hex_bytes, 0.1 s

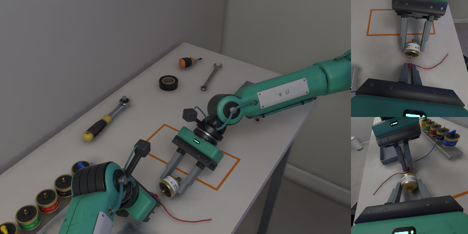R -5 649 531, -58 58 -57, -70 0 71, 44. L -53 650 484, 37 81 46, 70 8 -71, 9. Camera 674, 0 65 76, 100 0 0

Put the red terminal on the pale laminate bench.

800800800800800800B15800800800800800800FFF
